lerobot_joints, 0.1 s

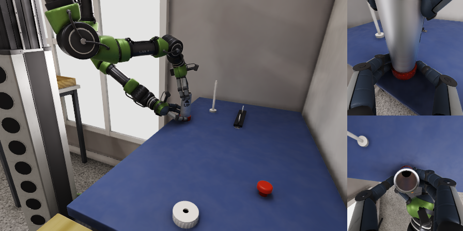R joints -36 12 83 18 -55 127, 531 100 121, 28 -7 -96, -23 -97 0, 38, tips 0 -26 144, 12 29 146, -12 30 146. L joints -17 -8 63 125 -24 -36, 526 94 21, 94 7 -34, 4 -99 -10, 46, tips 0 30 144, 12 -32 147, -12 -34 147. Torso joints 816. Base. Camera 439 -789 366, 4 93 -37, 100 -3 4
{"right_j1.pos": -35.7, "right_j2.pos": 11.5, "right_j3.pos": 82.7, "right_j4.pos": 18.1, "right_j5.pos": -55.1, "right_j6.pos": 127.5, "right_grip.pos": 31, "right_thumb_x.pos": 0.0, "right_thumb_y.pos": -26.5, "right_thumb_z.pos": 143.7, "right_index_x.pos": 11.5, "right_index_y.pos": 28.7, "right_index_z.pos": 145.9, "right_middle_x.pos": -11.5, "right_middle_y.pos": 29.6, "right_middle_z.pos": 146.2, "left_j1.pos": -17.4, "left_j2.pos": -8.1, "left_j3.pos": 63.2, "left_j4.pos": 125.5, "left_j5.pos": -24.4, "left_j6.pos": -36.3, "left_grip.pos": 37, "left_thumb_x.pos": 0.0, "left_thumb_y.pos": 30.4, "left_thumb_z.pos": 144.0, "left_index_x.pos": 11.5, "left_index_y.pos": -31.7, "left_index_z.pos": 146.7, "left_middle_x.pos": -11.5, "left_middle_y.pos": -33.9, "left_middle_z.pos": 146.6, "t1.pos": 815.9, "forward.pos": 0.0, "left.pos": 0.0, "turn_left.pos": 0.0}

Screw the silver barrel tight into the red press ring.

{"right_j1.pos": -36.5, "right_j2.pos": 11.3, "right_j3.pos": 82.7, "right_j4.pos": 14.5, "right_j5.pos": -52.9, "right_j6.pos": 133.1, "right_grip.pos": 19, "right_thumb_x.pos": 0.0, "right_thumb_y.pos": 2.1, "right_thumb_z.pos": 131.9, "right_index_x.pos": 11.5, "right_index_y.pos": 3.0, "right_index_z.pos": 137.9, "right_middle_x.pos": -11.5, "right_middle_y.pos": 2.4, "right_middle_z.pos": 137.1, "left_j1.pos": -17.9, "left_j2.pos": -8.3, "left_j3.pos": 63.5, "left_j4.pos": 127.2, "left_j5.pos": -23.5, "left_j6.pos": -37.5, "left_grip.pos": 25, "left_thumb_x.pos": 0.0, "left_thumb_y.pos": 1.0, "left_thumb_z.pos": 133.2, "left_index_x.pos": 11.5, "left_index_y.pos": -6.3, "left_index_z.pos": 138.3, "left_middle_x.pos": -11.5, "left_middle_y.pos": -5.3, "left_middle_z.pos": 138.4, "t1.pos": 815.8, "forward.pos": 0.1, "left.pos": -0.2, "turn_left.pos": 0.0}
